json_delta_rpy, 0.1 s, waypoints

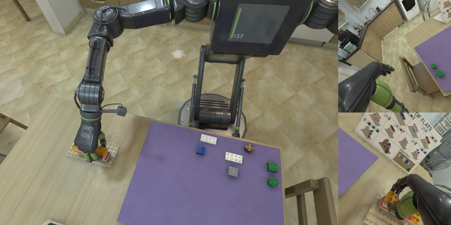R 528 -508 90, 0 0 -100, 99 -15 0, 26, tips 16 27 124, 24 68 125, 6 68 125, -10 43 56, -22 42 51. L 446 285 305, 0 0 -100, -100 0 0, 96, tips 15 12 123, 21 -106 124, 4 -106 125, -13 -107 122, -28 -104 102. Base. Camera 746 -232 738, -53 -7 -85, -11 99 -1

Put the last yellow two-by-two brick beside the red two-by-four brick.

{"right": {"position": {"x": -0.6, "y": -0.6, "z": -1.1}, "grip": 0.11, "thumb": {"thumb_x": 2.9, "thumb_y": 29.2, "thumb_z": -11.1}, "index": {"index_x": -2.5, "index_y": -13.8, "index_z": -4.2}, "middle": {"middle_x": -0.1, "middle_y": -14.2, "middle_z": -5.3}, "ring": {"ring_x": -0.5, "ring_y": -0.4, "ring_z": 0.3}, "little": {"little_x": 0.8, "little_y": -1.0, "little_z": 1.1}}, "left": {"position": {"x": 0.0, "y": -0.2, "z": 0.0}, "rotation": {"roll": 0.3, "pitch": 0.0, "yaw": 0.0}}, "base": {"forward": 0.0, "left": 0.5, "turn_left": 0.0}}
